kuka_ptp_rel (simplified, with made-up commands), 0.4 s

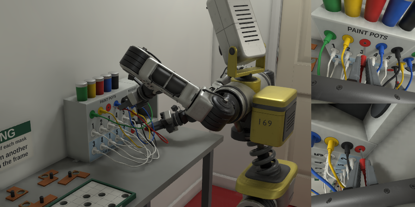R joints 83 51 -121 108 -29 -34 -6, 540 -146 61, 82 44 -37, 0 -64 -77, 12. L joints 123 17 -125 112 51 -63 -69, 542 53 225, 82 0 -57, 0 -100 0, 13. Torso joints 383. Base. Camera -440 1338 756, 51 -80 -31, -84 -54 0

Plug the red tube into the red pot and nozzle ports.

R: PTP_REL {A1 -1.24, A2 -4.21, A3 0.86, A4 -3.68, A5 1.10, A6 -0.43, A7 0.01}
R: GRIP(0.4)
L: PTP_REL {A1 -1.45, A2 -0.54, A3 -0.49, A4 -2.56, A5 -0.73, A6 1.29, A7 -0.75}
L: GRIP(0.5)
